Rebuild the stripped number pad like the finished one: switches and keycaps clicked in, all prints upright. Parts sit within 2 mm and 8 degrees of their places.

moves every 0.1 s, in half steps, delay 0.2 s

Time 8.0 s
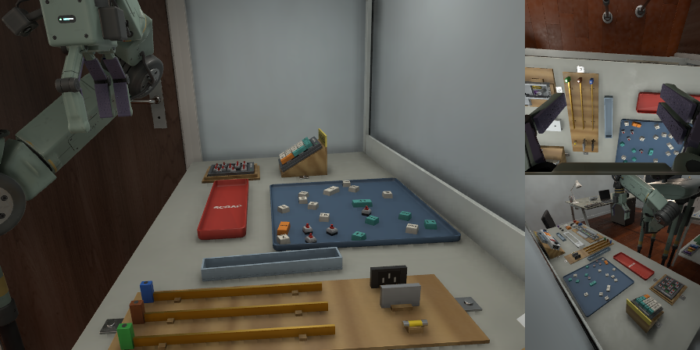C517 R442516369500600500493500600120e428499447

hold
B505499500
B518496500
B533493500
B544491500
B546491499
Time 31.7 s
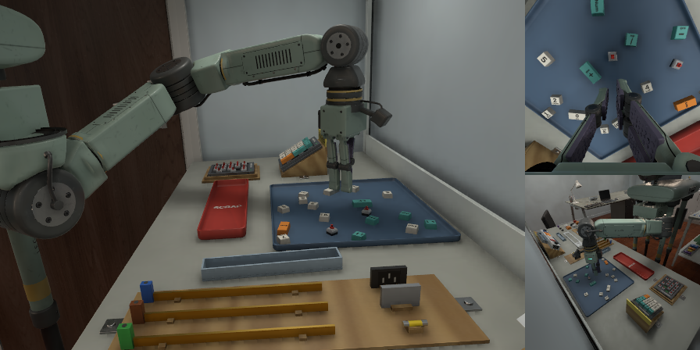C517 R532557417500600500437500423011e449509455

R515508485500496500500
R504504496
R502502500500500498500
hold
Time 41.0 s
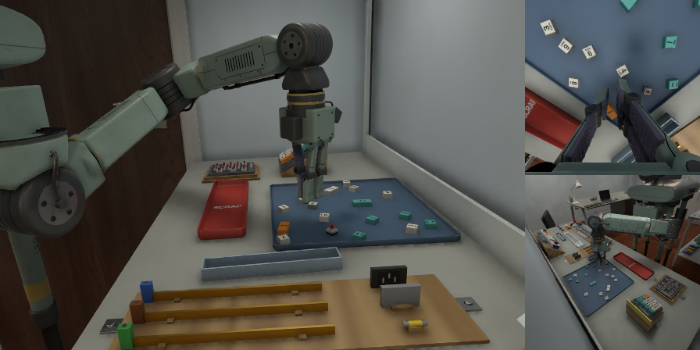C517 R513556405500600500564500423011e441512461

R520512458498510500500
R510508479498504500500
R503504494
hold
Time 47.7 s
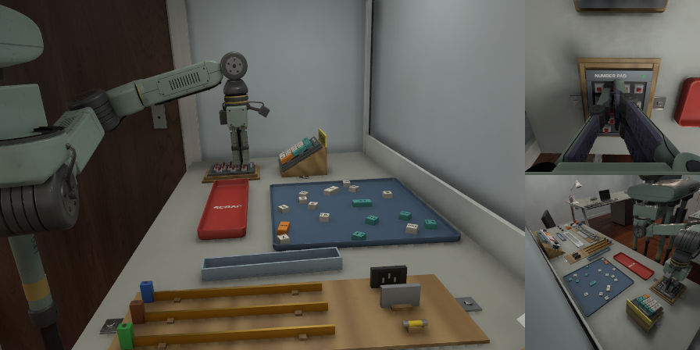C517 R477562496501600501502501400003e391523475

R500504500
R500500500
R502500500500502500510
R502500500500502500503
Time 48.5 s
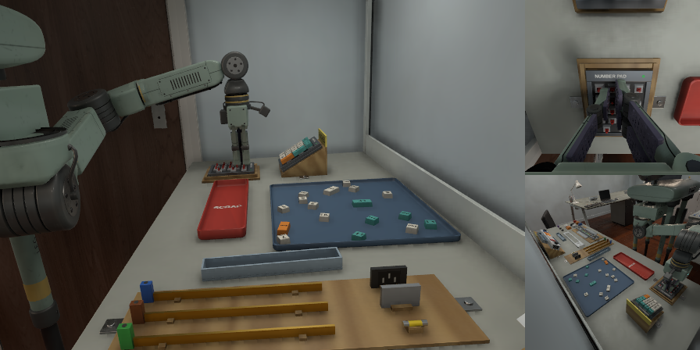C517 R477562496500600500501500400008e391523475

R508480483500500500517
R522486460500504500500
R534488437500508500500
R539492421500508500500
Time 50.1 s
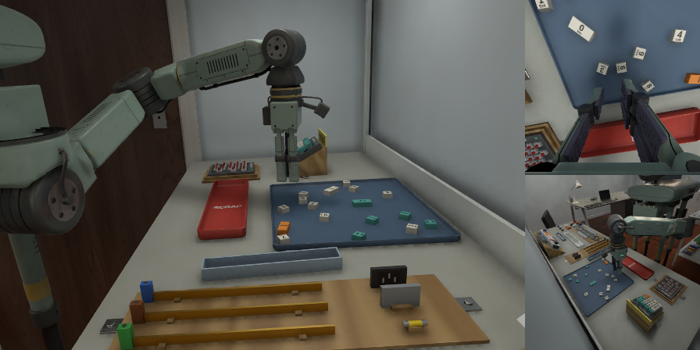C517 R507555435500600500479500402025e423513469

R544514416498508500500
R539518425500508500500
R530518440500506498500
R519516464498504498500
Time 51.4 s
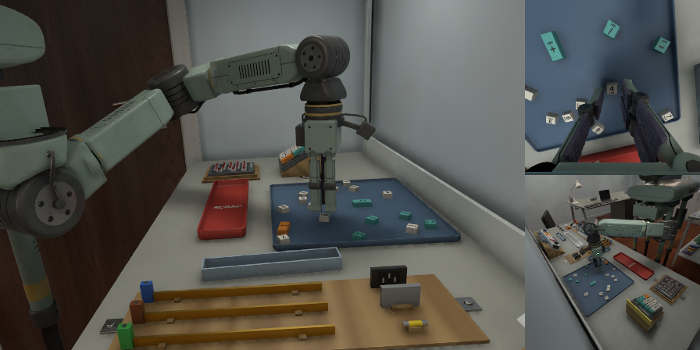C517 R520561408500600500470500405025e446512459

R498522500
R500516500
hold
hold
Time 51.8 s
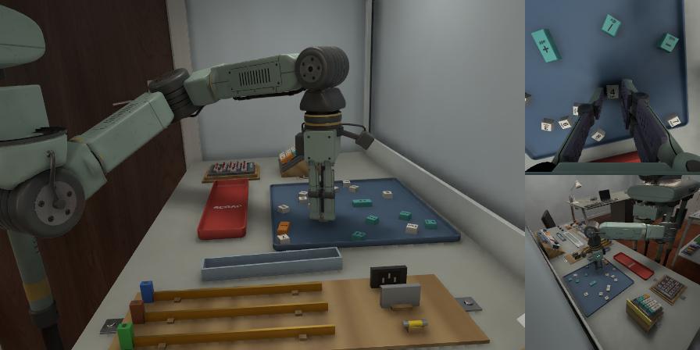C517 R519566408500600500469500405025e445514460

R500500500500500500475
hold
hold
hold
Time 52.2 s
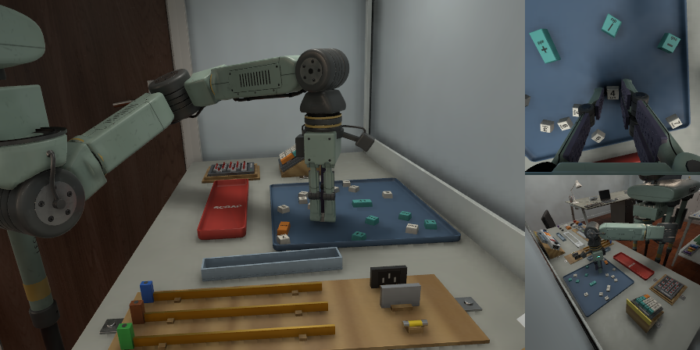C517 R519566408500600500469500405022e445515460

hold
hold
hold
hold
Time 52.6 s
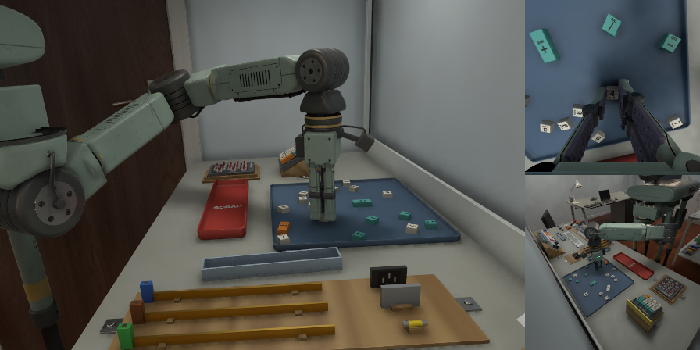C517 R519566408500600500469500405016e445515460

R500488500
R500474500
R495466508
R488468519500498500500
R476472542500494500500
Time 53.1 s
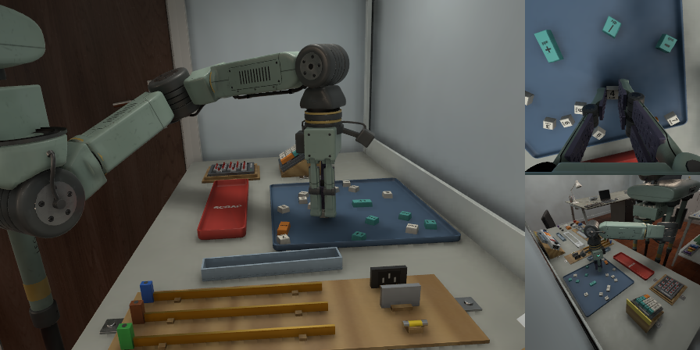C517 R519563409500600500469500405016e445514459

R462474567500492500500
R452482586500492500500
R447488592500490502500
R445496595500490502500
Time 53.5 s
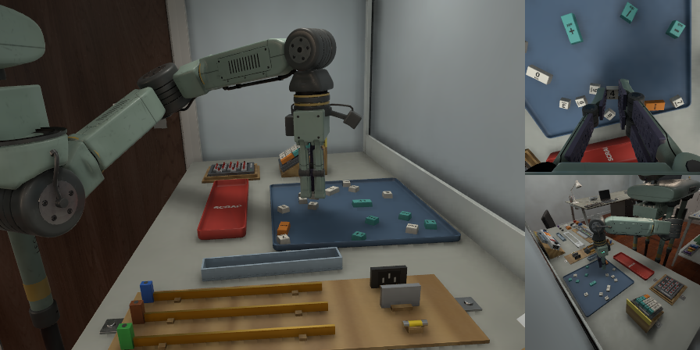C517 R514557417501600500472500404016e437511463

R447500594500490502500
R447500592502490500500
R447500596502490500500
R447500594500490502500
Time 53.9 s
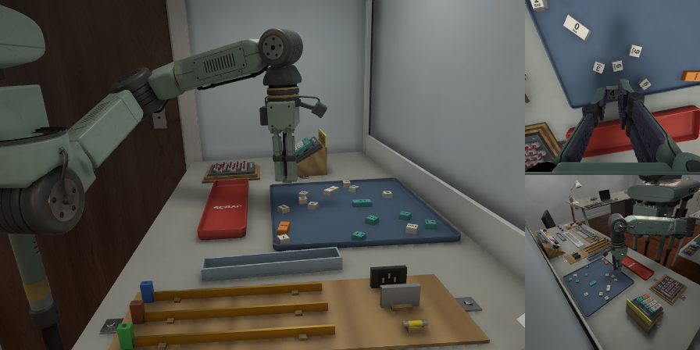C517 R503555438500600499480499402016e420513470

R447500594500490502500
R447500592502490500500
R447500594502490500500
R447502594500490500500
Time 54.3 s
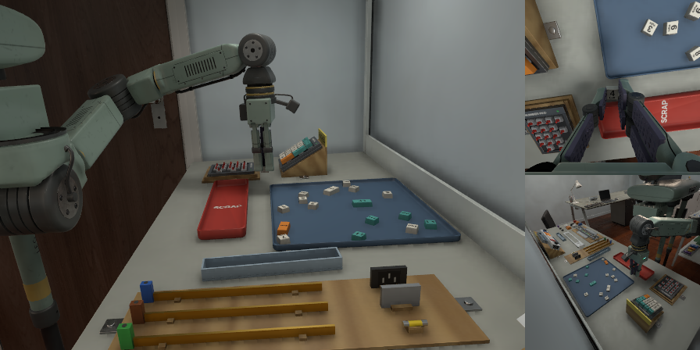C517 R491555459500600499487499401016e404516473

R447502594500490500500
R447504594502490502500
R450506590502492502500e466498495
R457508576502492500500e469484489
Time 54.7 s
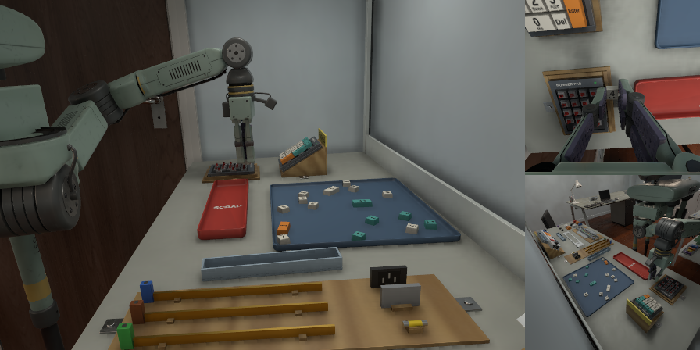C517 R480555480501600499495499400016e392519474

R464506561502494500500e477490492
R478506540e488500497
R490506519500498500500
R497502506
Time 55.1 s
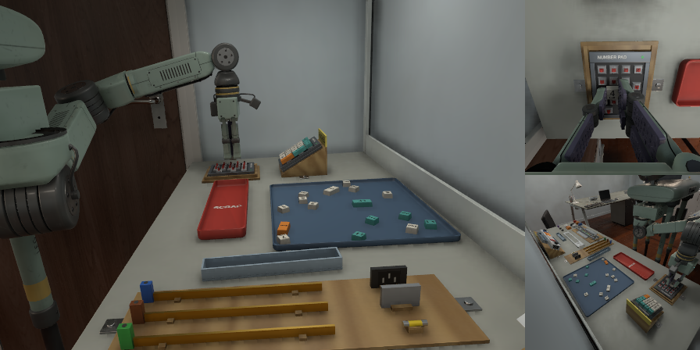C517 R470557498500600500501500400016e386518472

hold
R500500500
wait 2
R500504500
R500508502500502500500
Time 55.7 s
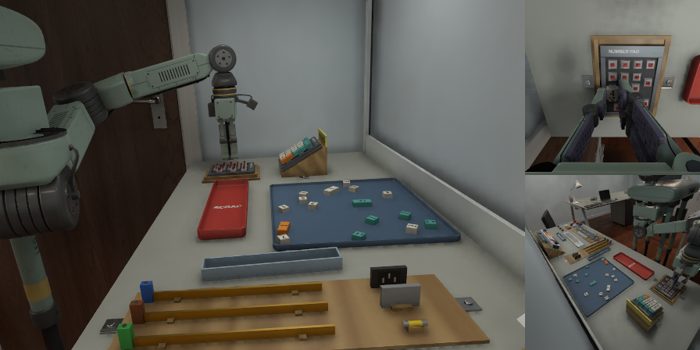C517 R469557500500600500502500400016e385518472

R500514502
R500516500
R500512500
R500506500500500500510
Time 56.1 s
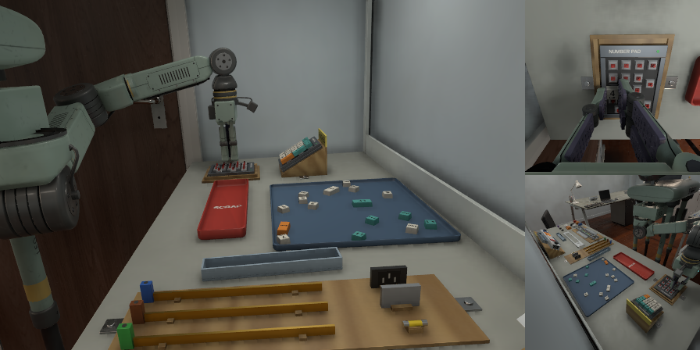C517 R469560501500600500501500400016e385519473

R500502500500500500506
hold
hold
hold
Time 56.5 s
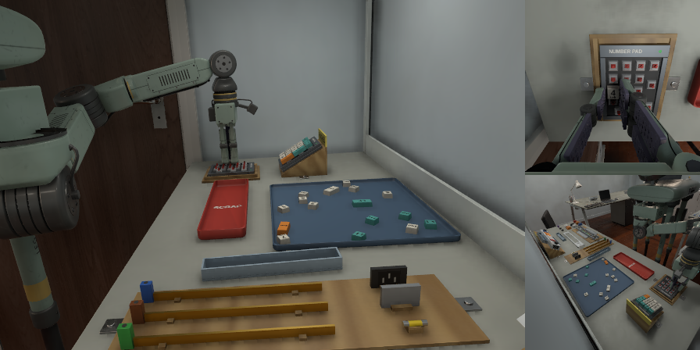C517 R468561501500600500501500400022e385520473

hold
R500494498
R500490498
R500490500
hold
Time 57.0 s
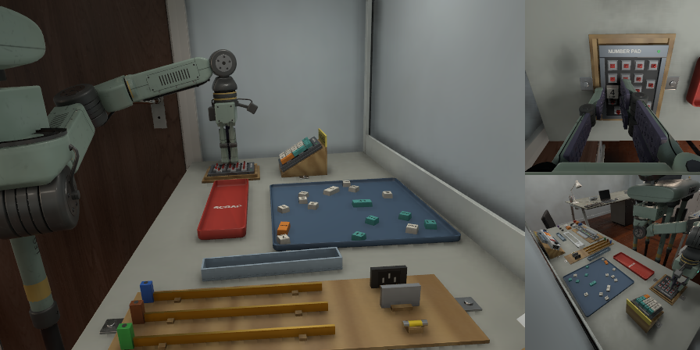C517 R469560500500600500501500400022e385520473

hold
R500500500500500500486
hold
hold
hold
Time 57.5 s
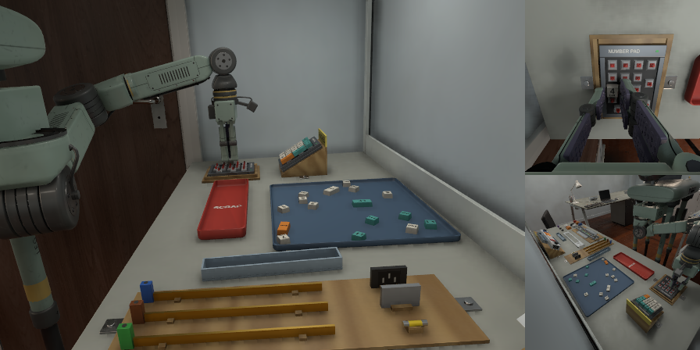C517 R469559500500600500501500400022e385519473

hold
hold
R500502500
R500510500
R500520500
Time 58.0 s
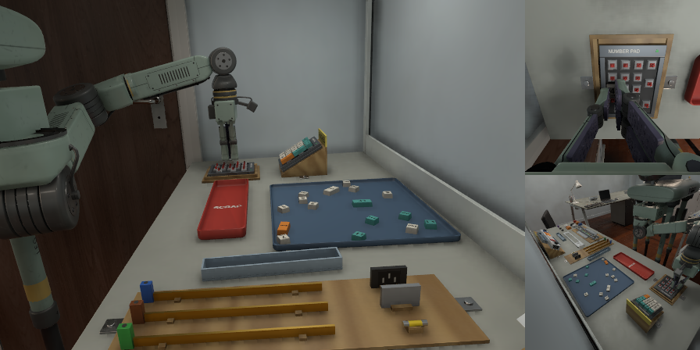C517 R469559500500600500501500400007e385519473

R500524500
R502532500
R502534500
hold
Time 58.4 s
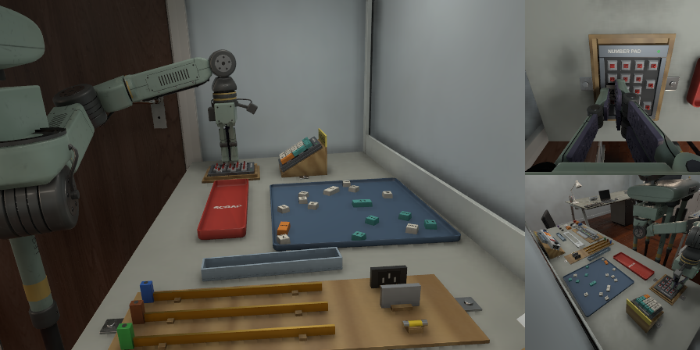C517 R468560500501600500501500400007e385520473

hold
R500512502
R502492500
R505482492500498500500
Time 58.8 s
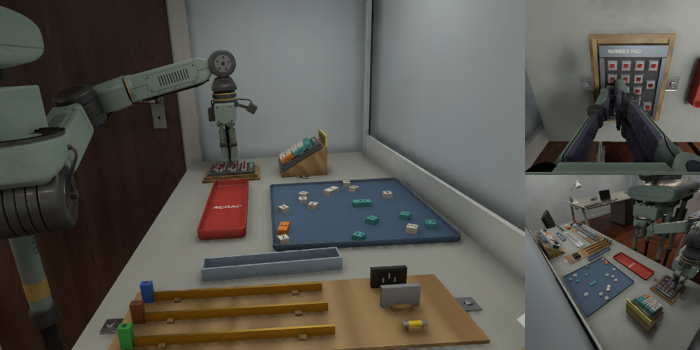C517 R468560500501600501501501400007e384520473

R508478481500494500518
R520484460500488500500
R532490437500482500500
R543492422500478500500
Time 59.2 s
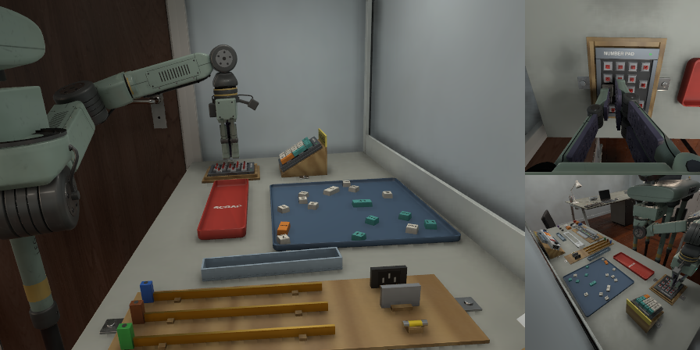C517 R470557498500600500504500400008e385518472

R552494418500476500500
R558498419500474500500
R562500419500474500500
R565500424498474498500e562508508
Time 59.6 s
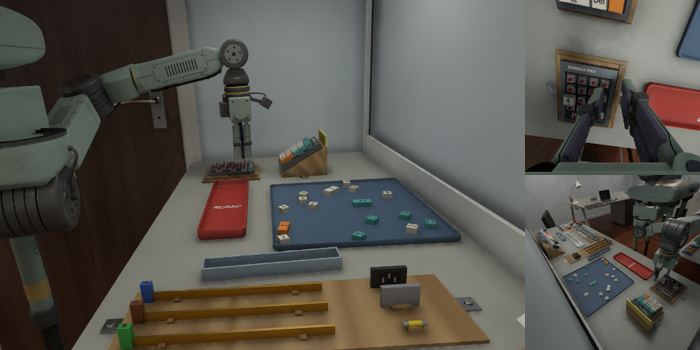C517 R480556480500600501521501402025e390514471

R569500430498474498500e570512506
R572500436498474500500e575496497
R578500437500474500500
R581502443500476498500
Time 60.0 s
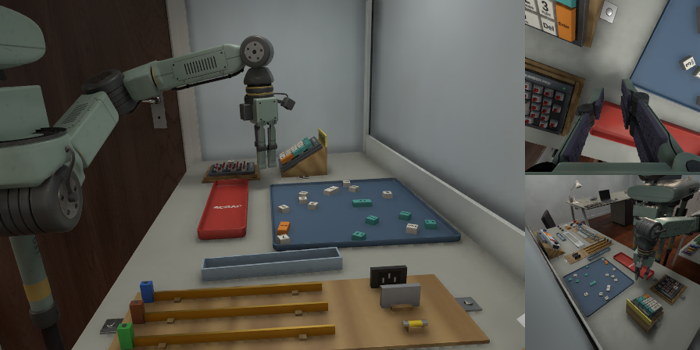C517 R494556464500600500540500408025e404513472

R581504449500476498500
R585508453500476498500
R586514458500476500500
R575518469500480500500
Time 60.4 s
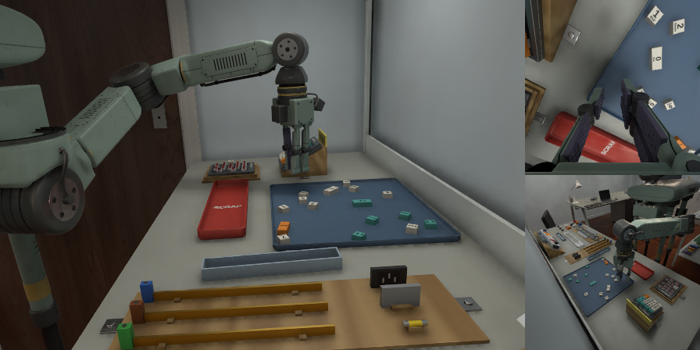C517 R512556451500600500557500418025e422510468

R562518476500484498500
R539516486
R519512494500496498500
R508506499
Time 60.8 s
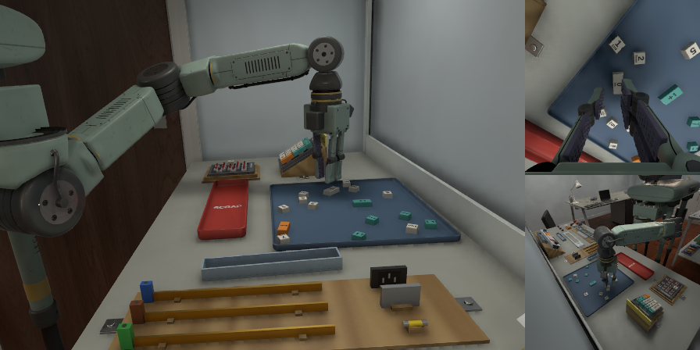C517 R527560444499600500568500426025e439511462

R502502500
hold
hold
R498508502
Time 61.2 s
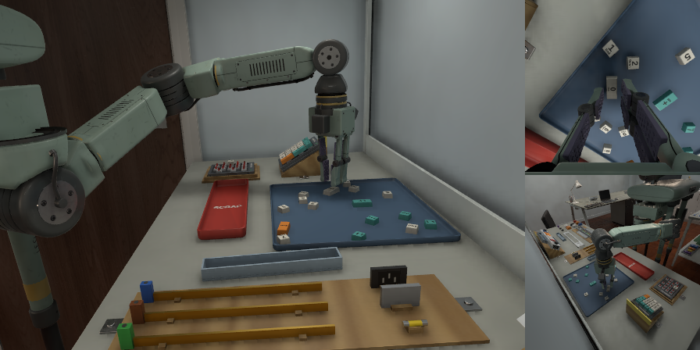C517 R529561444500600500569500427025e441511461

R498516502500498500500
R498520502
R500520500
R500514500
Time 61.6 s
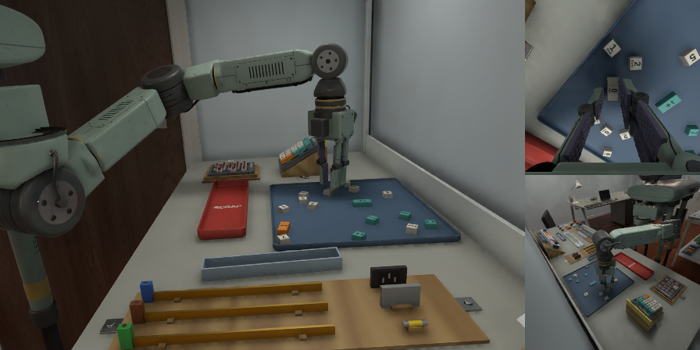C517 R529563444500600500569500428025e441512462

hold
hold
R500500500500500500475
hold
hold
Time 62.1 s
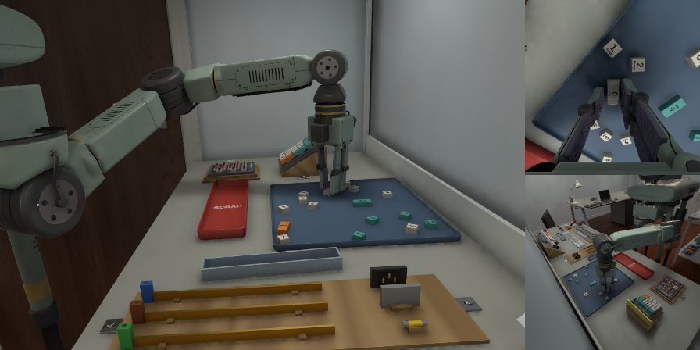C517 R529566444500600500569500428025e440513462

hold
hold
hold
hold
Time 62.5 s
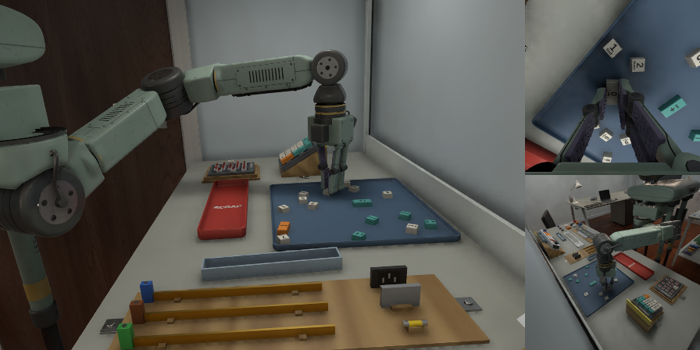C517 R529566444500600500569500428016e440513462

hold
R500488500
R500476502
R494466503500498500500
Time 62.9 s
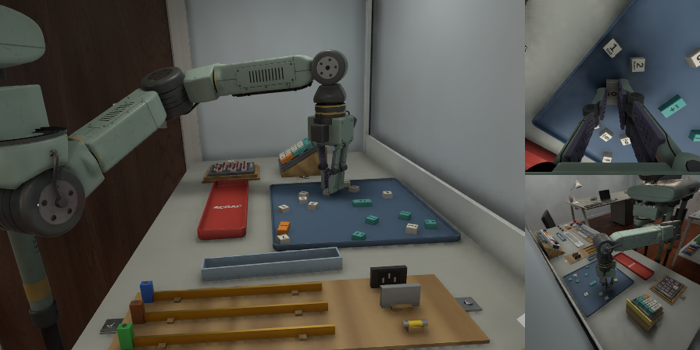C517 R529566444500600500569500428016e440513462

R483466509500494500500
R458470522500488500500
R434476536500480500500e439506529
R421480547500476500500e424514535
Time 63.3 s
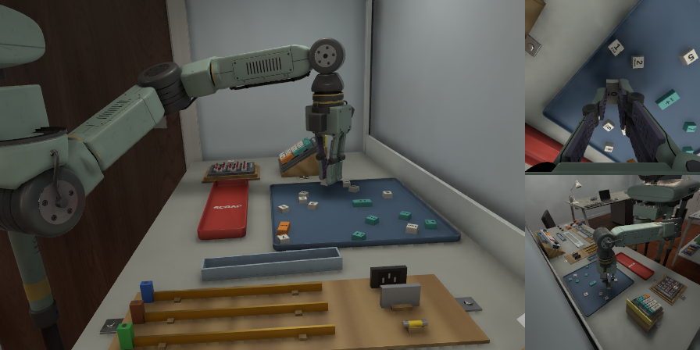C517 R527559445500600500571500429016e439510462

R415490552498474502500e417504529
R413496554498472502500e412496520
R413498556500472502500e412496514
R416500559500472502500e418510515
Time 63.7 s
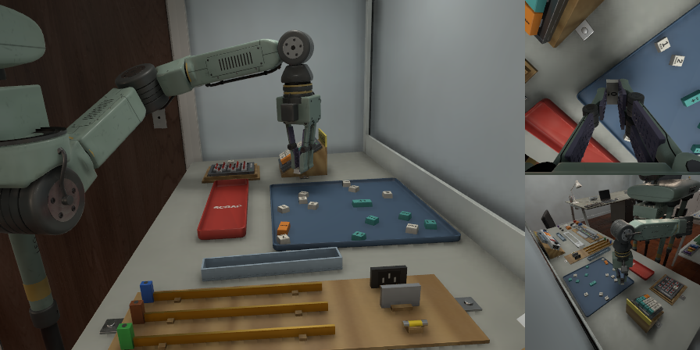C517 R511555455501600500582499442016e422511468

R416500563500470502500e419516513
R416502565500472502500
R420500563500474500500
R420502565500472500500
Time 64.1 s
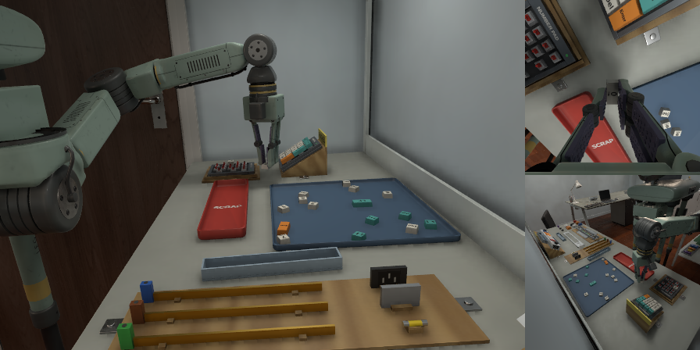C517 R492555468500600500593500462016e403512472

R421502569500472502500
R425504570500472502500
R427506570500474500500
R438506561500478500500
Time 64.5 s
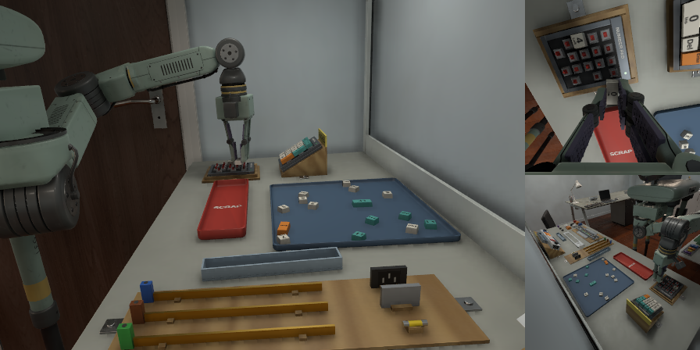C517 R475555483501600500598499482016e387513471

R451508548502484502500
R471508530502490502500
R484506517
R495502506500498500500
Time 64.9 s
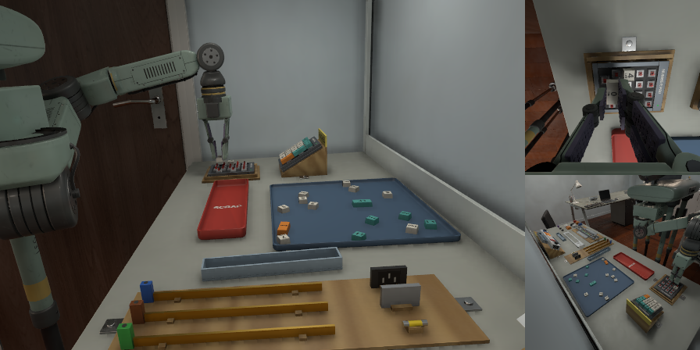C517 R461556496500600500600500499016e377515469

hold
hold
R500502498
R500508498
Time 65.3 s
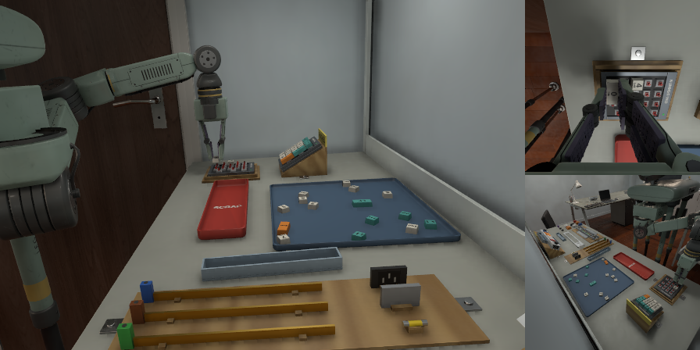C517 R459557498500600500600500501016e375515469

R500514500
R500518500
R500514500
R500506500500500500510
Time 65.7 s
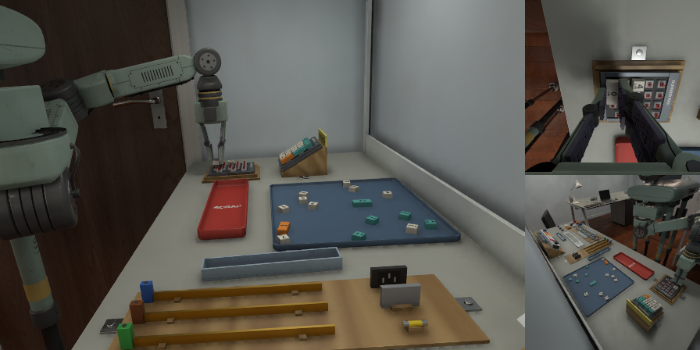C517 R459559498500600500600500501016e375516469

R500502500500500500507
hold
hold
hold
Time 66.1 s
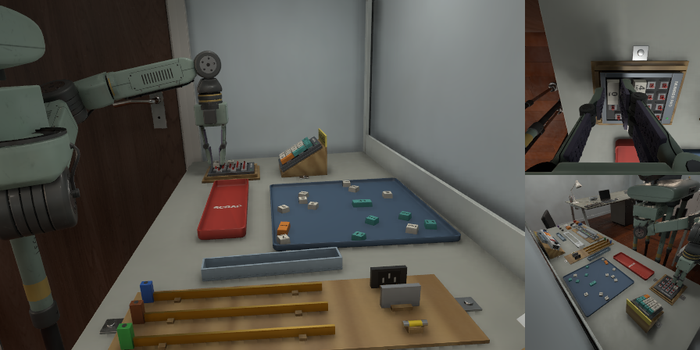C517 R459561498500600500600500501023e375516469

hold
R500494500
R500490500
R500492502
R500496502
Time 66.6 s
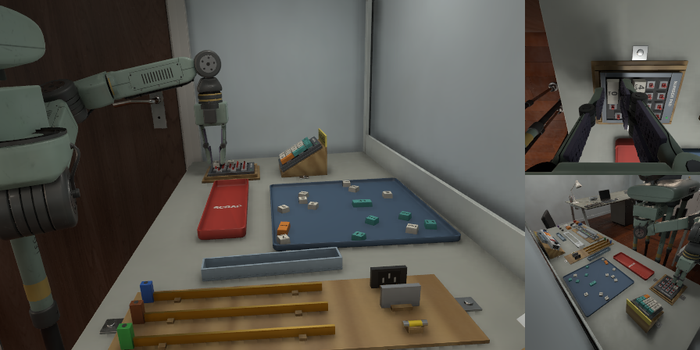C517 R459560498500600500600500501023e375516469

hold
hold
R500500500500500500486
hold
hold
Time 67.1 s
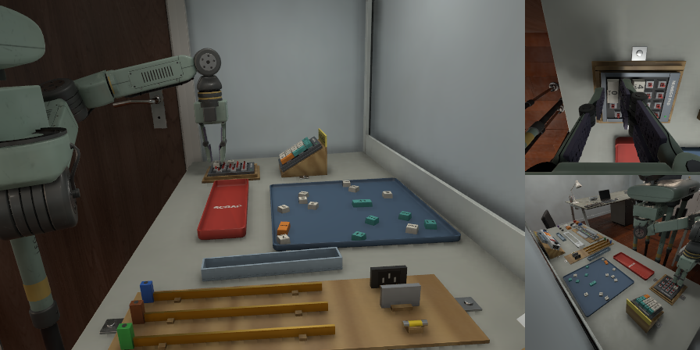C517 R459559498500600500600500501023e375516469

hold
hold
hold
R500506500
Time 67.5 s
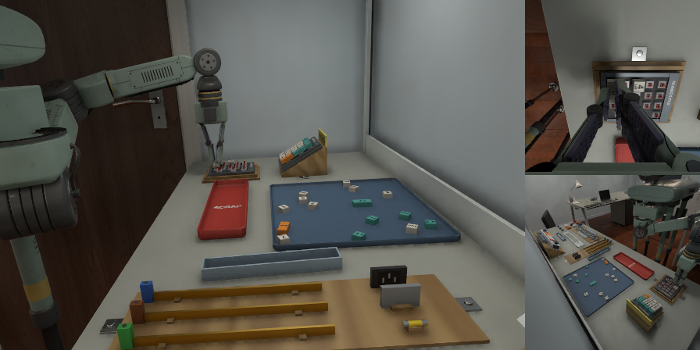C517 R459559498500600500600500501008e375516469

R500516500
R500522500
R500530500
R500534500
hold
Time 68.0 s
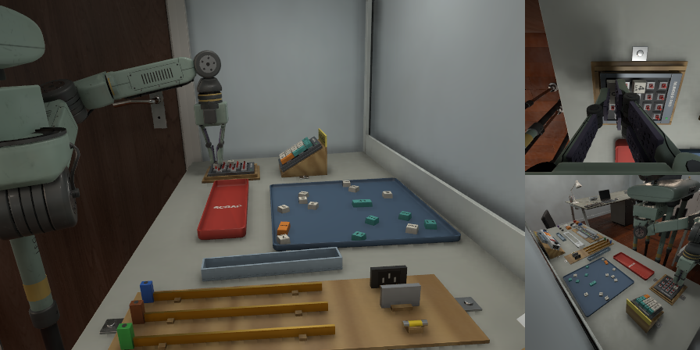C517 R459560498501600500600499501008e375516469

R500534500
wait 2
R500512500
R502492498
R505482492500502500500
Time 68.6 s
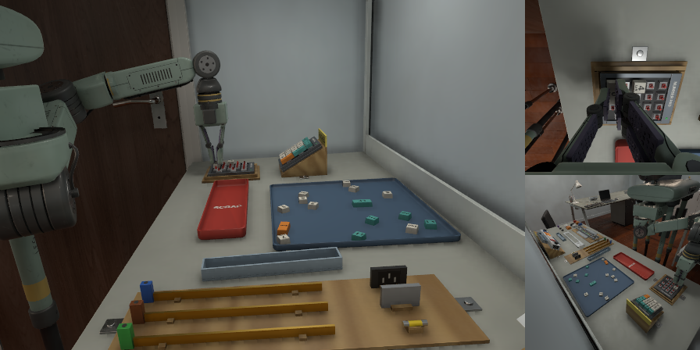C517 R459560498501600501600499501008e375517469

R511478485500504500517
R529484465500510500500
R549488444500516500500
R562492431500520500500
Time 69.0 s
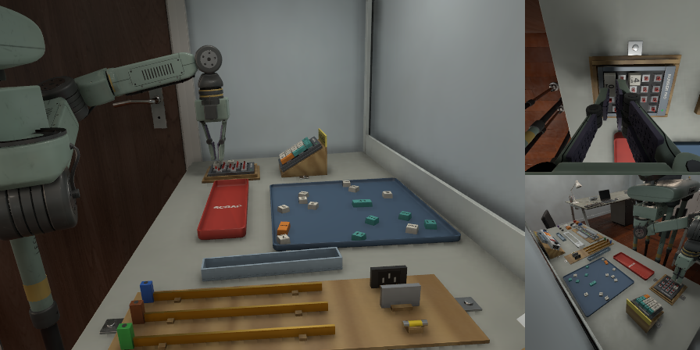C517 R461557496500600500600500499011e376515469

R569496426500524500500
R575498426500524500500
R577498431500522500500
R580500433500524500500
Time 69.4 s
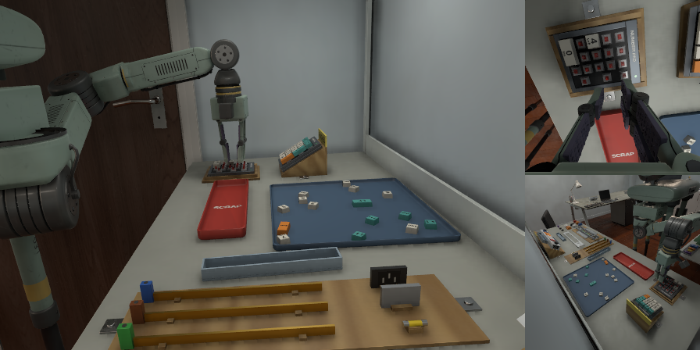C517 R475555480500600500598500483025e385512470

R584500437500524500500e582504505
R583500443498522500500
R587500446498522498500
R591500450500524498500
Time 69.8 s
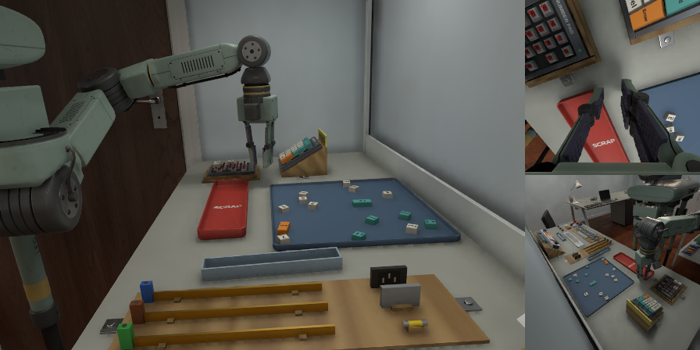C517 R493555466499600500594501465025e402511471

R593502454500524498500
R592502458500522498500
R594504462500522498500
R595508467500522498500
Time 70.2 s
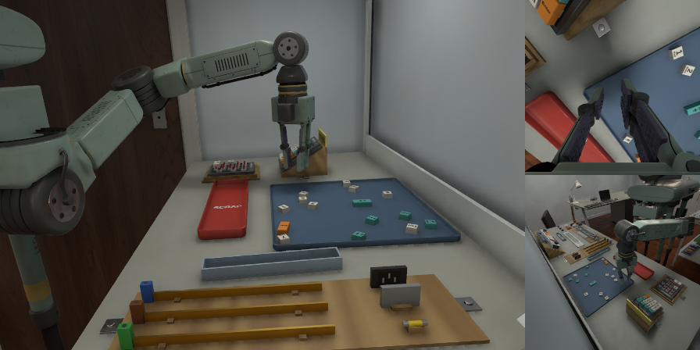C517 R513555454500600500586500449025e422512469

R595516472502522498500
R586520478502518498500
R568520484500514498500
R543516492500508498500
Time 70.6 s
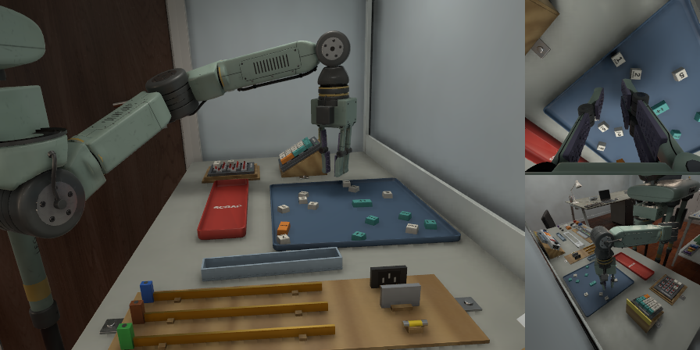C517 R533558447500600500577500436025e443514461

R522512498500504498500
hold
hold
R500500502
